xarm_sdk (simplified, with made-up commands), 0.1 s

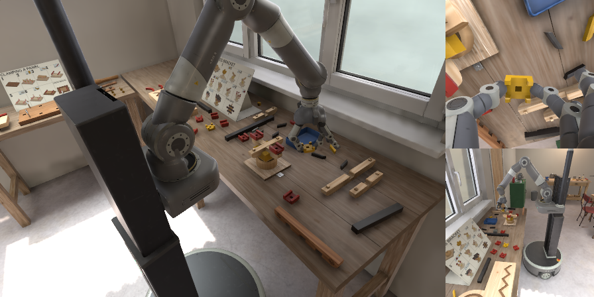R 568 -122 125, -4 -8 -100, 82 -58 2, 36, tips 0 -33 175, 30 96 176, 0 26 177, -30 102 174. Base. Camera -184 -590 754, 47 66 -58, 76 -64 -11
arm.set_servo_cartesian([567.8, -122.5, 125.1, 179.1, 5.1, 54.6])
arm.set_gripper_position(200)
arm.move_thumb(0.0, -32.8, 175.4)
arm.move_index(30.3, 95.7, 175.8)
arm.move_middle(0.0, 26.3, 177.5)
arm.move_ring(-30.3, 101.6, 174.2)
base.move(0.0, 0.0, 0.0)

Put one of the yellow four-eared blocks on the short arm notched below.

arm.set_servo_cartesian([576.6, -92.4, 143.0, 179.1, 5.1, 39.1])
arm.set_gripper_position(119)
arm.move_thumb(0.0, -15.6, 170.5)
arm.move_index(30.3, 95.3, 176.0)
arm.move_middle(0.0, 1.0, 168.4)
arm.move_ring(-30.3, 107.5, 169.7)
base.move(0.1, 0.0, 0.0)
